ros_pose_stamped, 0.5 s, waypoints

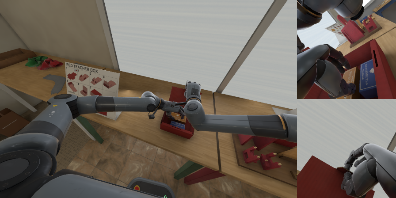R 622 -121 175, 74 -1 -68, 67 -14 73, 0, tips 18 40 106, 25 54 109, 6 45 63, -14 43 56. L 497 -87 54, 6 -42 -91, -13 90 -43, 34, tips 16 -22 123, 26 -73 125, 6 -73 125, -13 -40 67. Base. Head 11 46. Camera 127 16 563, 68 14 -72, 20 -98 0
right_pose: {position: {x: 0.6218, y: -0.1210, z: 0.1746}, orientation: {x: 0.692, y: 0.600, z: 0.301, w: 0.266}}
right_gripper: {position: 0.0000}
right_thumb: {thumb_x: 0.0178, thumb_y: 0.0400, thumb_z: 0.1064}
right_index: {index_x: 0.0246, index_y: 0.0542, index_z: 0.1091}
right_middle: {middle_x: 0.0056, middle_y: 0.0452, middle_z: 0.0634}
right_ring: {ring_x: -0.0136, ring_y: 0.0428, ring_z: 0.0563}
left_pose: {position: {x: 0.4974, y: -0.0868, z: 0.0536}, orientation: {x: -0.072, y: 0.973, z: -0.217, w: 0.017}}
left_gripper: {position: 0.0344}
left_thumb: {thumb_x: 0.0164, thumb_y: -0.0216, thumb_z: 0.1232}
left_index: {index_x: 0.0259, index_y: -0.0725, index_z: 0.1246}
left_middle: {middle_x: 0.0056, middle_y: -0.0726, middle_z: 0.1246}
left_ring: {ring_x: -0.0131, ring_y: -0.0401, ring_z: 0.0669}
base: {forward: 0.0000, left: 0.0000, turn_left: 0.000}
head: {pan: 0.200, tilt: 0.799}

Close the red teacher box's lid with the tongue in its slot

right_pose: {position: {x: 0.6242, y: -0.1213, z: 0.1794}, orientation: {x: 0.692, y: 0.604, z: 0.297, w: 0.262}}
right_thumb: {thumb_x: 0.0178, thumb_y: 0.0388, thumb_z: 0.1065}
right_index: {index_x: 0.0245, index_y: 0.0554, index_z: 0.1093}
right_middle: {middle_x: 0.0056, middle_y: 0.0452, middle_z: 0.0633}
right_ring: {ring_x: -0.0134, ring_y: 0.0425, ring_z: 0.0562}
left_pose: {position: {x: 0.4988, y: -0.0864, z: 0.0467}, orientation: {x: -0.072, y: 0.973, z: -0.218, w: 0.016}}
left_gripper: {position: 0.0445}
left_thumb: {thumb_x: 0.0154, thumb_y: -0.0116, thumb_z: 0.1242}
left_index: {index_x: 0.0258, index_y: -0.0727, index_z: 0.1246}
left_middle: {middle_x: 0.0056, middle_y: -0.0722, middle_z: 0.1249}
left_ring: {ring_x: -0.0131, ring_y: -0.0402, ring_z: 0.0663}
